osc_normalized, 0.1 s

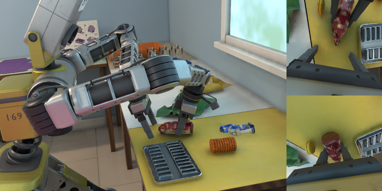R 448 -14 22, -33 11 -94, -31 -95 0, 37. L 355 16 25, 32 -11 -94, -30 -95 1, 100. Base. Camera 194 -941 514, 13 93 -35, 98 -17 -7

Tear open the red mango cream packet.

[0.000, 0.000, 0.000, 0.000, 0.000, 0.000, 0.40, -0.005, 0.000, 0.031, 0.000, 0.000, 0.000, -0.82, 0.000, 0.000, 0.000]
